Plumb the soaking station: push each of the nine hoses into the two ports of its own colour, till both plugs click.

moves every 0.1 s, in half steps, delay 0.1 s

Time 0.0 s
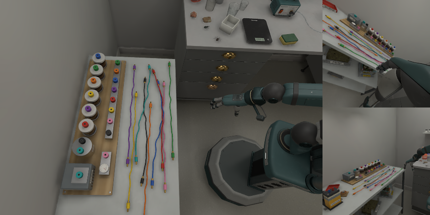C564 R587706347500600499405500533096t515488623i521606624m504606625e694625315

hold
R500498500
R500490500e500490500
R500480500e500480500
R500470500e498468501
R500464500e498462501
R500454500e500458500
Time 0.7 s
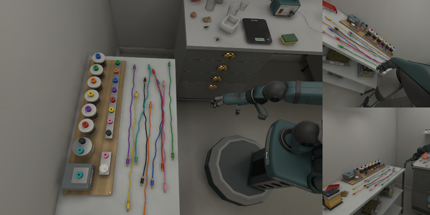C564 R587702347500600499405500532096t515488623i521606624m504606625e695621315

R500448500e504458498
R500448500e502458499
R500452500e502458499
R500458500e500458500
R500460500e500458500
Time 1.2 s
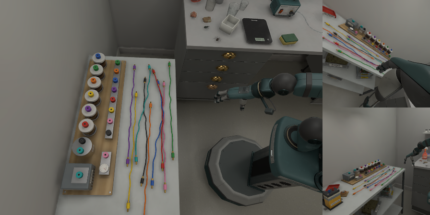C564 R587689347500600499405500532096t515488623i521606624m504606625e695610315

R500458500e500458500
R501458502e500458500
R501460502e500458500
R500458500e500458500
R500458500e500458500
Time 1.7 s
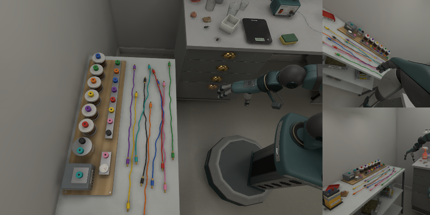C564 R587679347500600499405500533096t515488623i521606624m504606625e695599314

R500460500e500458500
R500458500e500458500
R500460500e500458500
R500458500e500458500
R500460500e500458500
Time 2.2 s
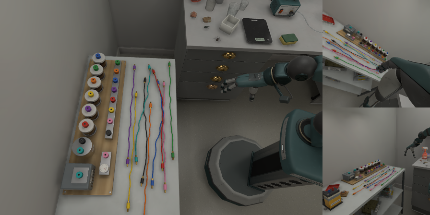C564 R587668347500600499405500533096t515488623i521606624m504606625e695588314

R500458500e500458500
R500458500e500458500
R500458500e500458500
R500458500e500458500
R500460500e500458500
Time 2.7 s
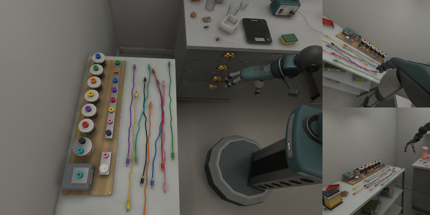C564 R587657347500600499405500533096t515488623i521606624m504606625e695577315

R500458500e500458500
R500460500e500458500
R500460500e498458501
R500466500e496456502
R500474500e496462502
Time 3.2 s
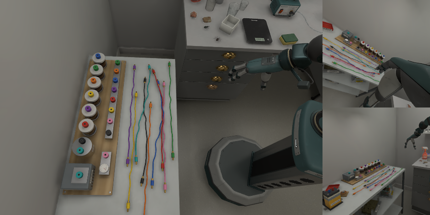C564 R587646347500600499405500532096t515488623i521606624m504606625e695566315

R500486500e498476501
hold
hold
hold
B505500500
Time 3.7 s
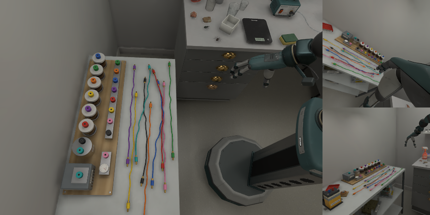C564 R587643347500600499405500532096t515488623i521606624m504606625e694561315

B515500500
B529500500
R493502503 B542500500
B553500500
B560500500
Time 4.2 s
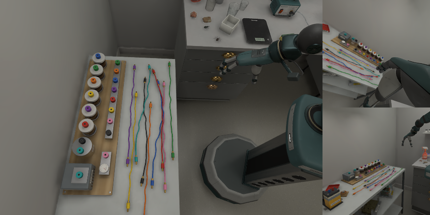C564 R574643351500600499405500533096t515488623i521606624m504606625e684561318

B564500500
B565500500
B562500500
B556500500
B547500500
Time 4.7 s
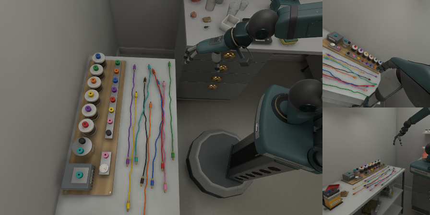C564 R543643362500600499405500533096t515488623i521606624m504606625e654561329

B535500501
B522500501
B509500502
B505500512
B509500529
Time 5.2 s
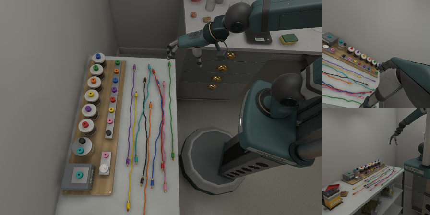C564 R530643366500600499405500532096t515488623i521606624m504606625e638561334

B517501547
R494502501 B522501560
B525502566
R501498497 B525502567
B524501562
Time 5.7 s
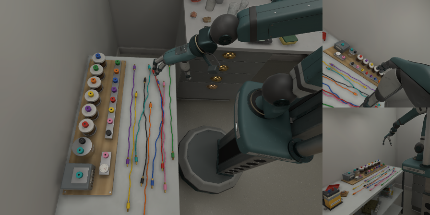C564 R517643347500600499401500513096t515488623i521606624m504606625e630561337

B519501550
B513501535
B506500518
R504498501
hold
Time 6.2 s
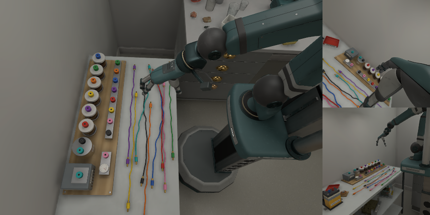C564 R509642332500600499400500500096t515488623i521606624m504606625e622561338

hold
hold
hold
Ri499500500m500496500
Ri497500500m500476497
Ri496500500m501449480
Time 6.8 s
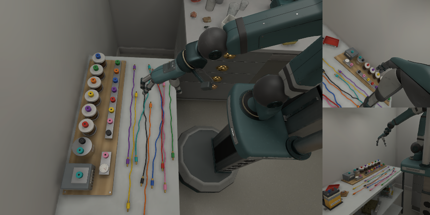C564 R509642333500600499400500500096t515488623i521606624m504606625e622561337

Ri495500500m502445456
Rm502465456
Rm501487473
hold
Rm500499495
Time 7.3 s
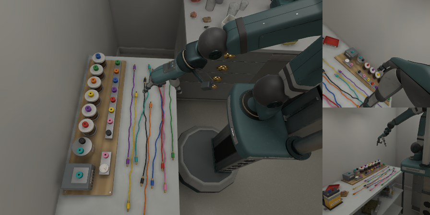C564 R509642333500600499400500500072t515488623i515605624m506544580e622561337

hold
R500502504t500506502i500488502
R498514520500504500500t500512501i500483498
R497528539502510500500t500511501i500485496
R499546561504512502500t500511499i500487487
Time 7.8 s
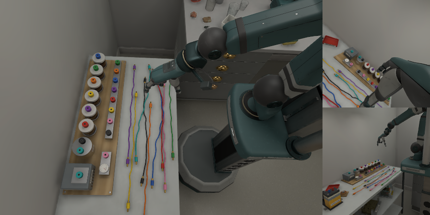C564 R509643334500600500400500501061t515493625i515594625m506544575e621561337

R502558580508510503500t500509495i501488485
R504570596512510503500t500511488i501489488
R501576607516510502500t500512483i501490494
R499582613518510502500t501510487i501492499
R502582617518510502500t501512493
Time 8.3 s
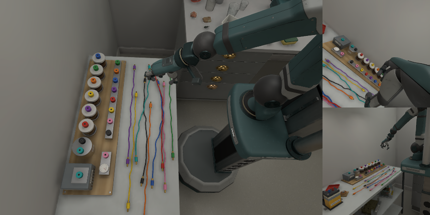C564 R509659354499600507401498511032t516512614i516574608m506544575e612560336

R502580617518508500500t501510497
R504580614518508498500t500502499i501496499m500500499
R502582617518506498500t500503498i501492497m500500497
R502580615520506498500t500501500i500501500m501500500
R502580617520504498500t500501500i499502501m500500501
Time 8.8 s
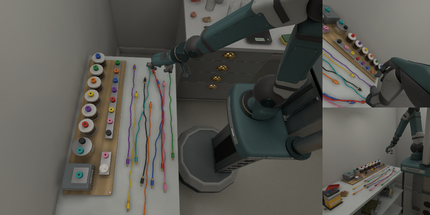C564 R509680383501598522402497518017t517523606i518566607m506543573e589561345

R504580614520504496500t500501500i499504501
R504582614518502496500
R501580613518502496500t500501500i500501500
R501580613519500494500
R503578608517500494500
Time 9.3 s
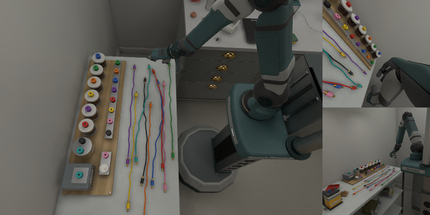C564 R509701412505593537402498520016t517525606i517568607m506543574e568573365

R503568592515500494500
R501554576512500497500
R501540556508502497500
R501528540
R501514522
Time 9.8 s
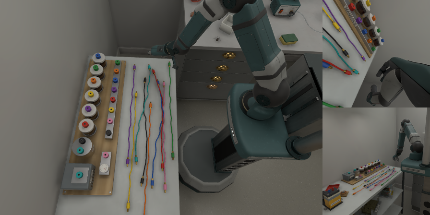C564 R509717434510588546402500520016t517525606i517568608m506543574e560588382

hold
hold
R498500498
R480506498500496502500
R458514499502494502500
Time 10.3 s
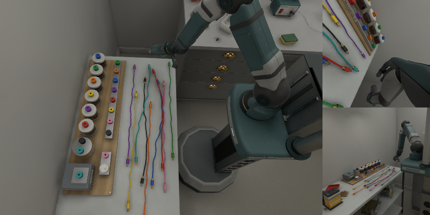C564 R509718436510588547402500521016t517525606i517568608m506543574e559590383

R431524498502490502500
R409532497502488502500
R393544495502486504500
R386552494502486504500
R403558494502488504500
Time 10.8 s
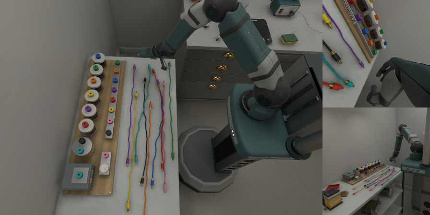C564 R491726436505587549401498512016t517525606i517568608m506543574e549601384

R427558493502490504500
R455552495
R475542495
R490524497
hold
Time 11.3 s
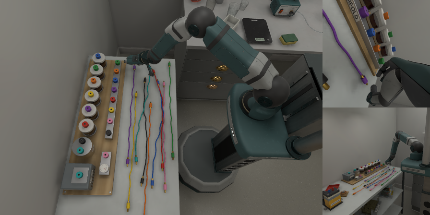C564 R474739436500586550400496506016t517525606i517568608m506543574e540617385

R500500498
hold
hold
hold
R500522500
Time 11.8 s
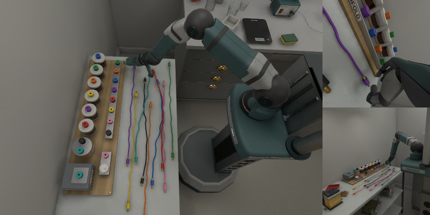C564 R474740436499586550400496505016t517525606i517568608m506543574e540618385

R500544500498500498500
R500548500
R500536500
R502518500
hold
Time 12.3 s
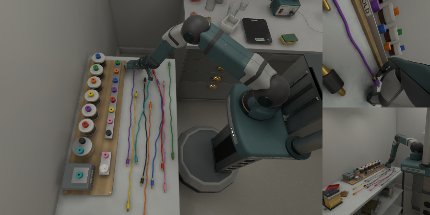C564 R474749436500587550400497506016t517525606i517568608m506543574e538625386

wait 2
Rt501505500i500495500
hold
Ri501495500
Ri501495500
Ri501495500
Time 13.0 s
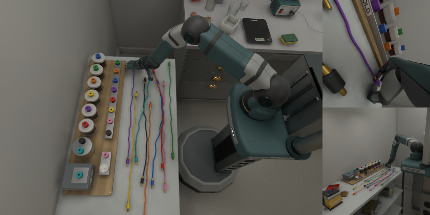C564 R474749436500587550400497506010t517529606i518564608m506543574e538626386

Rt500497500i500495500
R500502500i500495500
Ri500495500
Ri501495500
R500502500500500500500i501495500
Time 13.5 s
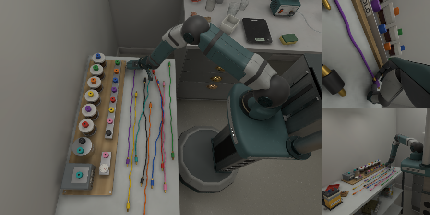C564 R473749436500587550400497506008t517528606i518558608m506543574e538626386

Ri501495500
Ri499500500
Rt501507498i501496497m500500499
Rt501513496i502491494m500500497
Rt502516493i503487491
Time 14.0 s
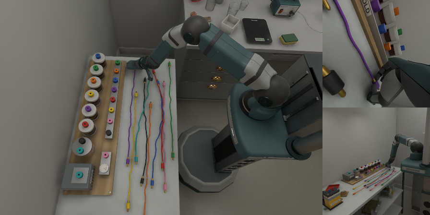C564 R473749435500587550400497506006t517528606i519554607m506543574e538626386

Rt501514493m500500497
Rt501514493i502483490m500500497
Rm500500497
Rm500500497
hold
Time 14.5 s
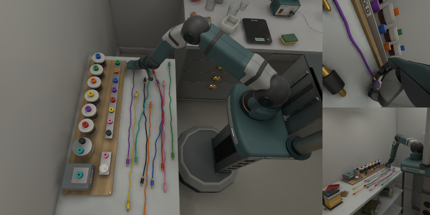C564 R474749435500587550400497506002t518533607i519556609m506544569e538626386

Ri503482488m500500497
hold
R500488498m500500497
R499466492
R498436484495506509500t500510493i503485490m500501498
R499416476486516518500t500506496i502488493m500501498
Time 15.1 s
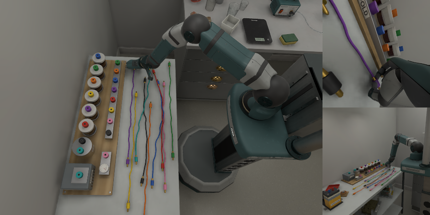C564 R473746435500587550400497505002t518533607i519556609m506544564e538623385

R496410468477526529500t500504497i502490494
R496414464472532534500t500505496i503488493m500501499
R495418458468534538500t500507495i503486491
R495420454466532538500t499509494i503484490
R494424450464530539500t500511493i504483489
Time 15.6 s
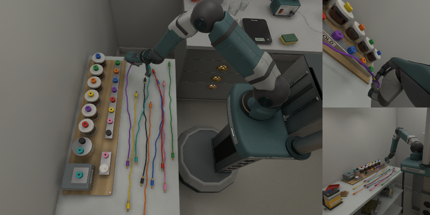C564 R472724425486593533408476530003t518533607i518556609m506545562e543604379

R494426446464528539500t500512492i504482487
R493430440462526539500t500513492i504481487
R492432436460524539500i504482487
R490434433460520539500
R487438429458518539500
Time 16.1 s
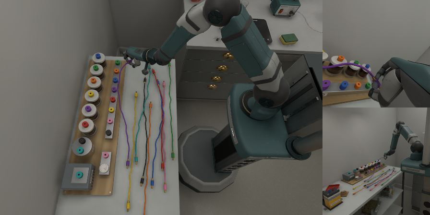C564 R469705410458591508431462562003t518533607i519556609m506545562e548591371

R483444425456516539500
R477452424454514538500
R465480430454512538500
R454514439452510536500
R451550464452512536500
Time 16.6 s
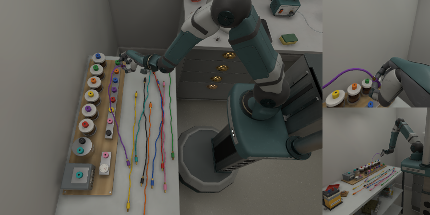C564 R463691391430569484453471583003t517533606i519556609m506545562e549586362

R454574489452514534500
R458594505457514529500
R459608513463512527500t501510494i504483489
R465606514478508517500t501512493i504482487
R475594511491504507500
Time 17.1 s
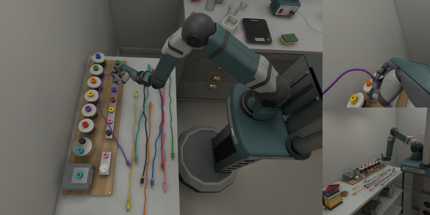C564 R451710387412538472468496595003t517533606i518556609m506545562e533610365

R487572508
R497552506
R500530504t501511494
Rt500507496i503486491
R500500502t500503498i502489494
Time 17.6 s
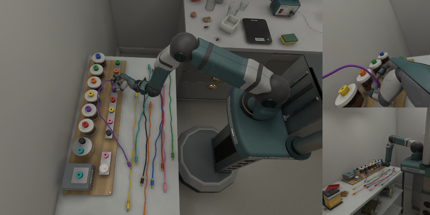C564 R447727388410533472469499595003t517533606i518556609m506545562e527628367

Ri502489493
Ri503488492
hold
R500502500500500502500
R502506500499500506500
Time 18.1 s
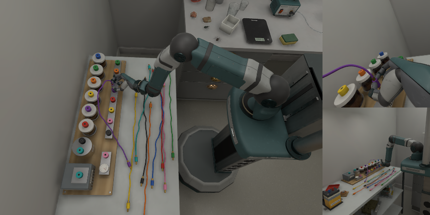C564 R447727389410534472469498595003t517532607i518556609m506545562e527628367

R502510500
R502514500
R500516500500500502500
R500518500
R500512500
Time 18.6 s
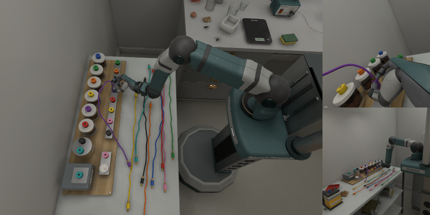C564 R447730389409531472470498595003t517532607i518556609m506545562e527632368

Rt499504497i503487492
Rt499506496i503486491
Rt500508495i504485489
Rt500510494i504483488
R502508498t500512493i504481486
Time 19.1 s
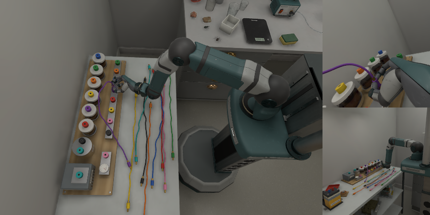C564 R447731389409530472470498595003t517533607i518556609m506545562e526634368

R503516496
R503522496
R503524496500500498500
R503528496
R503534496t501513492i503482488
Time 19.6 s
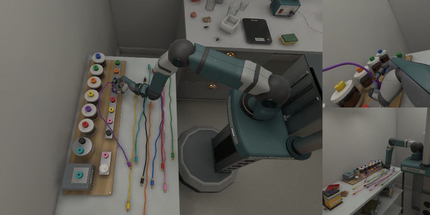C564 R447733388409530472470497595002t518533606i519556609m506545562e526636368

R505528495
hold
hold
hold
hold
R504508500t499506497i501490495
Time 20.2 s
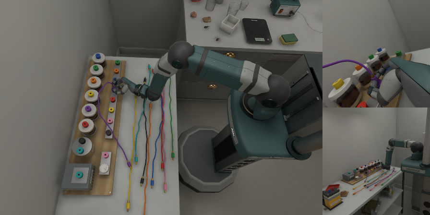C564 R447735388409530472470497595002t521534605i519557609m506545562e526638368

R500498502t500499500i500499500
R500496502t500498500i500502500
R502498502t500496500i500503500
R514496500t498490500i499512498m500499503
R532494500500502500500t497489501i499512498m500499506
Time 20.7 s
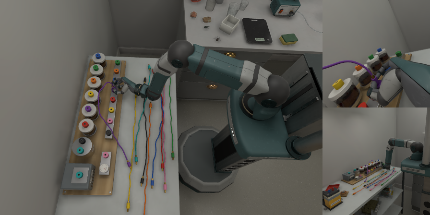C564 R447734388409531472470498595007t521531605i518560610m506545562e526637368

R552488496t497495501i499508498
R569482488500502500500t498501501i499501500m500500506
R589480473m500500506
R604476457503500496500
R599464438510492487500i500499500m500499503
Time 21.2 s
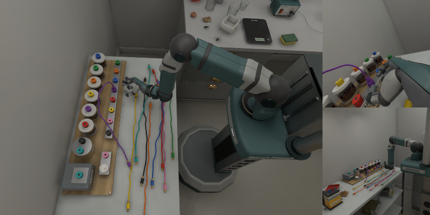C564 R465731385409532474472498596017t517525607i517569608m506544572e528631369

R583450418517484476500
R559440404524474467500
R540436396528466462500
R523444392530462462500
R511456388528458466500
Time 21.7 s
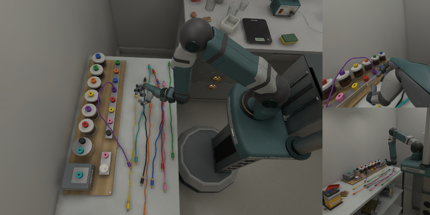C564 R483718364426559466452490587015t517526607i517569608m506543574e532607360

R499476387528456468500
R490492386529454470500
R482504387529452470500
R479514390527452473500
R475524392527452475500
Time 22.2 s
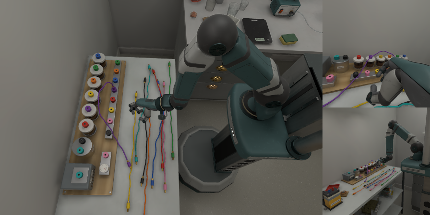C564 R483716336461584462419488558015t517526607i517569608m506543574e540590343

R471530395527452477500
R469534397528452479500
R472538399528450479500
R474546400528450479500
R475552406526452481500
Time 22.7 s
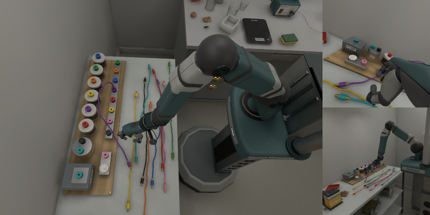C564 R477725311494597476401498516015t517526607i517569608m506543574e539592328

R480556420524456483500
R488556437520464485500
R495550456513476490500
R499538472506488497500
R500522486
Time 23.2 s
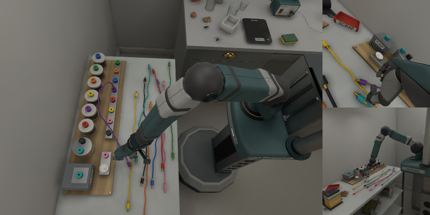C564 R474739295512599494402511485015t517526607i517569608m506543574e533604317

hold
hold
hold
R505516487504490502500
R507532477506482503500
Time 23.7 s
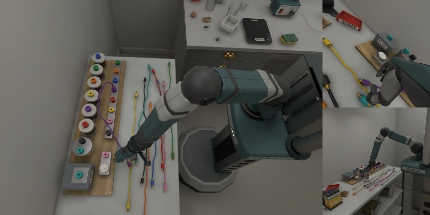C564 R474741294511599494402510483015t517526607i517569608m506543574e532606316

R508538479506486501500
R503532490502494500500
R491520495
R483510496
R487506495
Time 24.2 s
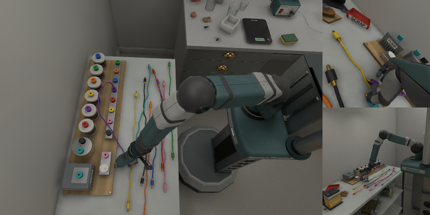C564 R474749290511599499404510475015t517526607i517569608m506543574e530613313

R496508498
hold
hold
hold
hold
R501502494
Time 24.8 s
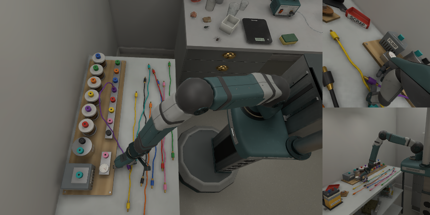C564 R473750290511599499404510475015t517525607i517568608m506543574e530615313

R505502487500498500500
R503502488t499500499i500501500
hold
hold
hold
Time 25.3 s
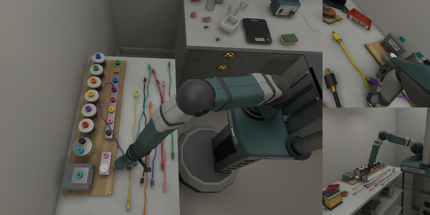C564 R473750288511599498404510474015t517525606i517568607m506543574e530615312

Rt501504501i500496501
hold
Ri501495500
Rt501503500i501495500
Ri500495500
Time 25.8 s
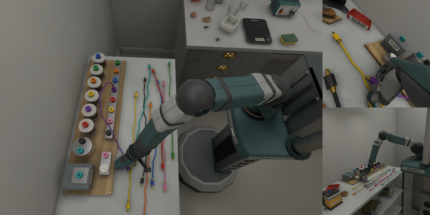C564 R473750288511599498404510474010t517529607i518565608m506543574e530615312

Rt500498499i501495500
Rt499496500i500495500
Ri500495500
Ri500495500
Ri501495500
